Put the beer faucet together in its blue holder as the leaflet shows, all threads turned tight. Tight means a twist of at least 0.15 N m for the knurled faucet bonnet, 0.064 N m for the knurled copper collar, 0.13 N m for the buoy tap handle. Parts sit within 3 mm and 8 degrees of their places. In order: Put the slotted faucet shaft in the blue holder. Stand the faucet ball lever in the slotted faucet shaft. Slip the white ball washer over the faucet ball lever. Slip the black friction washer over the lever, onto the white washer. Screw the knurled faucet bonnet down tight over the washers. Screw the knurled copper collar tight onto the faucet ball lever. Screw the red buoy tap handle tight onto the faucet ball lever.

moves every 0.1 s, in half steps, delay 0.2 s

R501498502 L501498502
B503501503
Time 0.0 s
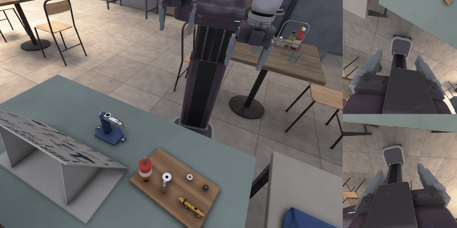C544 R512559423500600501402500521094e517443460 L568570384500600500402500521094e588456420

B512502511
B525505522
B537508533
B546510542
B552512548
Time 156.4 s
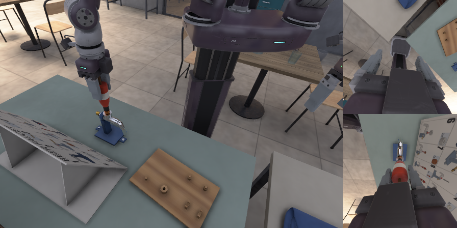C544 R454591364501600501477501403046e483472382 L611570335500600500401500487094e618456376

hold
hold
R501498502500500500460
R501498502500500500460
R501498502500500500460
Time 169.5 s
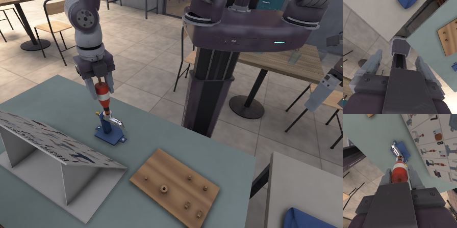C544 R454591364501600501439501421046e482473382 L611570335500600500401500487094e618456376

hold
hold
hold
R501498502498500501460
R501498502498500501460
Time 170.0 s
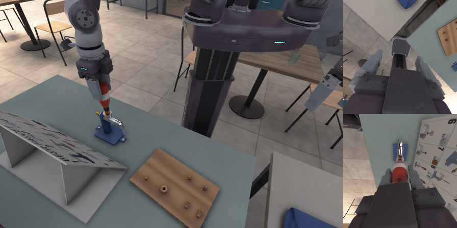C544 R454591364501600501477501403046e482473382 L611570335500600500401500487094e618456376

R502498503500500500490
R502496503500500500490
R502498503500526500490
R502498503500570500500
R502498503500600500500
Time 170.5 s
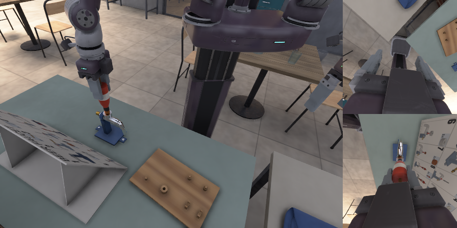C544 R454591364501600500470501405038e482473382 L611570335500600500401500487094e618456376

R502498503500610500500
R501498502502612499500
R501498502502614499500
R502498503500614500500
R502498503500612500500
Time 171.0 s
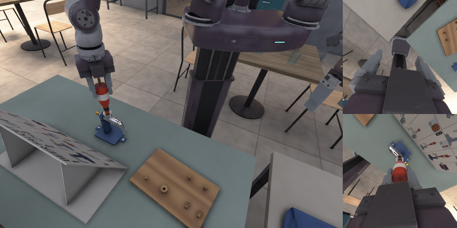C544 R454591364501600501404501473038e482473382 L611570335500600500401500487094e618456376

R502498503500612500500
R502498503500612500500
R501498502500614500500
R501498502502612499500
R501498502500612500500
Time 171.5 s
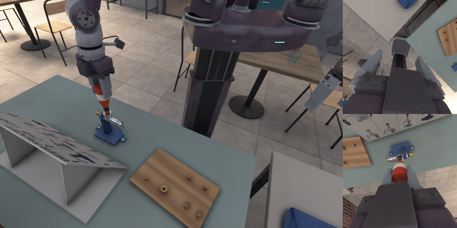C544 R454591364501600500428500569038e482473382 L611570335500600500401500487094e618456376

R502498503501612502500
R502498503500598500500
R502498503500576500500
R502498503500554500500
R502498503500538500500
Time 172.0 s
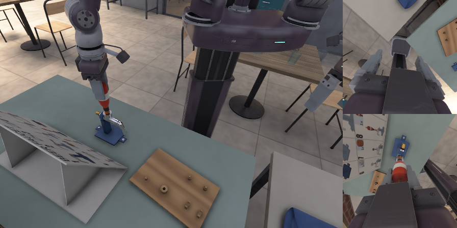C544 R454592364501600500511500599038e482473382 L611570335500600500401500487094e618456376

R502498503500526500500
R502498503500514500500
R502498503500506500500
R501498502500506500500
hold
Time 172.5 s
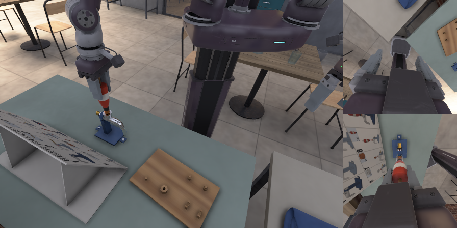C544 R454592364501600500531500595038e482473382 L611570335500600500401500487094e618456376

R501498502501506502500
hold
R502498503500504500500
R502498503500504500500
R502498503500504500500
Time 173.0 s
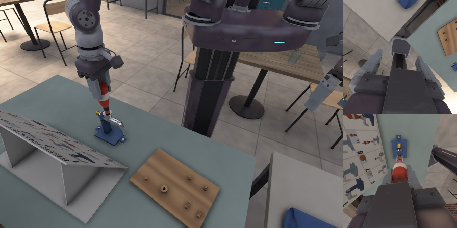C544 R454591364500600500534499594038e482473382 L611570335500600500401500487094e618456376

R502498503500504500500
R502498503500506500500
R502498503500506500500
R502498503500508500500
R501498502500508500500
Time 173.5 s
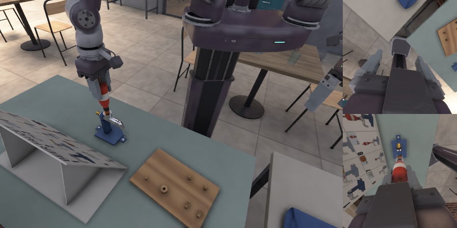C544 R454591364500600500538500593038e483473382 L611570335500600500401500487094e618456376

R501498502500506500500
R502498503500506500500
R502498503500506500500
hold
R501498502500504500500
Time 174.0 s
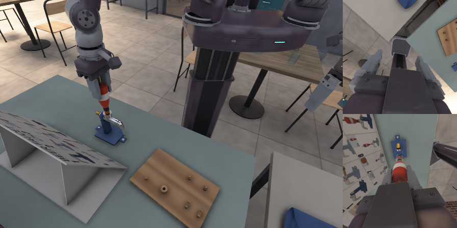C544 R454591364501600500542500591038e482473382 L611570335500600500401500487094e618456376

R502498503500506500500
R502498503500508500500
R502498503500510500500
R501498502500512500500
R501498502500512500500
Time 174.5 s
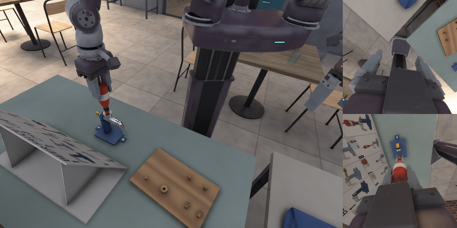C544 R454591364501600500547500588038e482473382 L611570335500600500401500487094e618456376

R502498503500510500500
R502498503500498500500
R501498502500496500500
hold
hold
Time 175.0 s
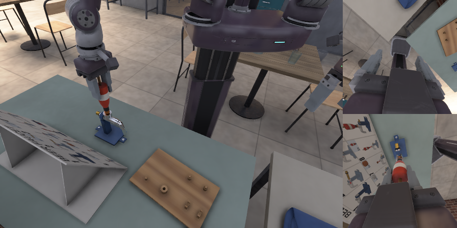C544 R454591364501600500549499587038e482473382 L611570335500600500401500487094e618456376

hold
R502498503498508501500
R502498503500514500500
R501498502500512500500
hold
hold
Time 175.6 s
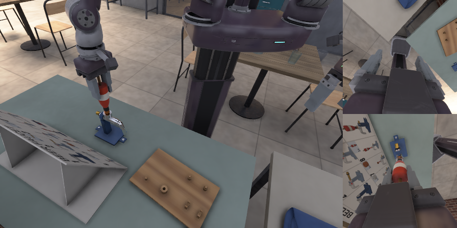C544 R454591364501600500554499584038e482473382 L612570335500600500401500487094e618456376

hold
hold
hold
R502498503500502500510
R502498503500502500503
hold
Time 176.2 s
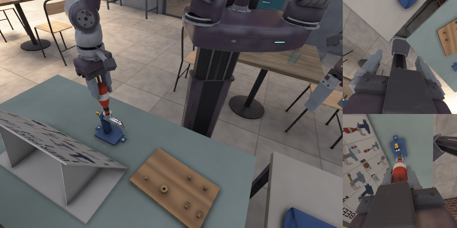C544 R454591364501600500555499583048e482473382 L611570335500600500401500487094e618456376

hold
hold
hold
R501498502500500500508
hold
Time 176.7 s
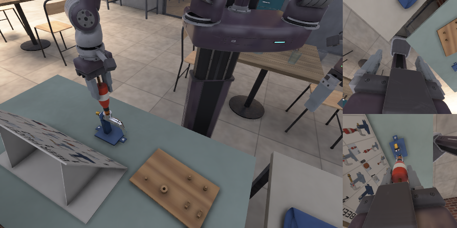C544 R454591364501600500556499583041e482473382 L611570335500600500401500487094e618456376

hold
hold
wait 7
R502488503498500501509
R502474503498500501519
R502454503
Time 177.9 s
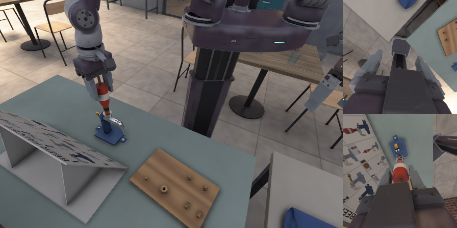C544 R454591364501600500556499583057e483472382 L611570335500600500401500487094e618456376

R502440503
R504434502
R501434502
R501448502
R502468503502500499503
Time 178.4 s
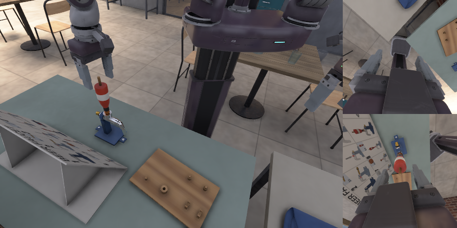C544 R454576364500600500556500583068e489462386 L612570335500600500401500487094e618456376

R502484503
hold
hold
hold
hold
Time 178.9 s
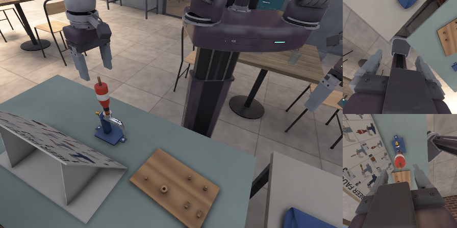C544 R454572364501600501556499583071e491460387 L611570335500600500401500487094e618456376

hold
hold
R501498502
hold
hold
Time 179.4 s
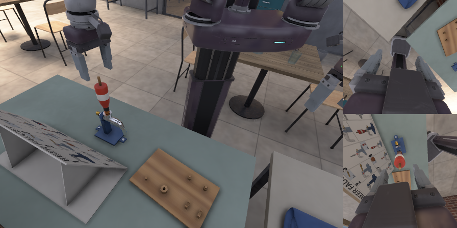C544 R454572364501600501556499583071e491460387 L611570335500600500401500487094e618456376

done
